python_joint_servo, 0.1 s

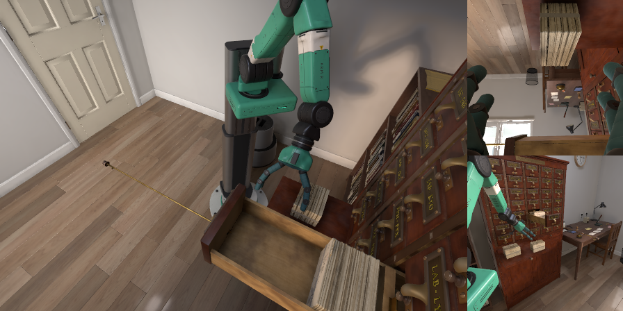R joints -2 33 117 -90 28 40, 600 -100 1080, 46 -45 -77, 71 71 0, 124, tips 18 -70 146, 18 70 147, -18 70 146, -18 -70 147. Torso joints 920. Camera 913 -352 1637, -66 21 -73, 27 96 3
arm.servo_j([-0.033, 0.577, 2.044, -1.573, 0.488, 0.691])
arm.gripper.move(0.124)
arm.move_thumb(0.018, -0.070, 0.146)
arm.move_index(0.018, 0.070, 0.147)
arm.move_middle(-0.018, 0.070, 0.146)
arm.move_ring(-0.018, -0.070, 0.147)
torso.move(0.920)

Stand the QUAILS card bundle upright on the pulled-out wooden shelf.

arm.servo_j([-0.044, 0.532, 2.088, -1.550, 0.495, 0.679])
arm.move_thumb(0.019, -0.070, 0.146)
arm.move_index(0.018, 0.070, 0.146)
